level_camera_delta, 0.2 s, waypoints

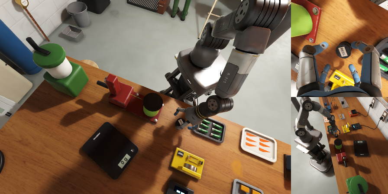R 216 659 185, -28 96 -1, 71 21 -67, 78, tips 0 -45 123, 46 0 123, 0 46 123, -46 0 123. Camera 721, 5 90 42, 100 -5 0

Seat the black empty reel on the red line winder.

R502520500500500500492t500505500i495500500m500495500r505500500
